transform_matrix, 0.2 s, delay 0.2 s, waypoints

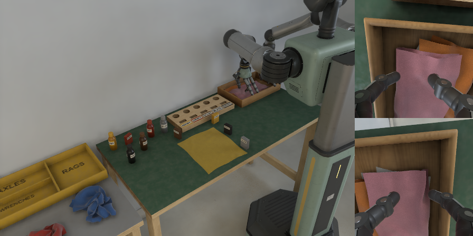R 602 -195 77, 1 0 -100, -99 -14 -1, 42, tips 0 -31 145, 23 102 129, 0 29 146, -23 103 129. L 585 -3 81, 0 1 -100, 99 14 0, 41, tips 0 30 145, 23 -102 129, 0 -28 146, -23 -103 129. Base. Camera -824 1104 1083, 75 -34 -57, -45 -89 -6
right matrix: 0.137 -0.990 0.005 0.602 -0.991 -0.137 0.000 -0.195 0.001 -0.005 -1.000 0.077; gripper: 0.042; thumb: 0.000 -0.031 0.145; index: 0.023 0.102 0.129; middle: 0.000 0.029 0.146; ring: -0.023 0.103 0.129
left matrix: -0.144 0.990 0.000 0.585 0.990 0.144 0.007 -0.003 0.007 0.001 -1.000 0.081; gripper: 0.041; thumb: 0.000 0.030 0.145; index: 0.023 -0.102 0.129; middle: 0.000 -0.028 0.146; ring: -0.023 -0.103 0.129
base: 0.000 0.000 0.000

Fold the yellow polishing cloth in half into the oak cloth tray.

right matrix: 0.138 -0.990 0.009 0.595 -0.990 -0.138 0.001 -0.187 0.001 -0.009 -1.000 0.096; ring: -0.023 0.102 0.130
left matrix: -0.143 0.990 0.005 0.584 0.990 0.143 0.011 0.002 0.010 0.006 -1.000 0.098; gripper: 0.042; thumb: 0.000 0.031 0.145; middle: 0.000 -0.029 0.146
base: 0.000 -0.001 -0.001
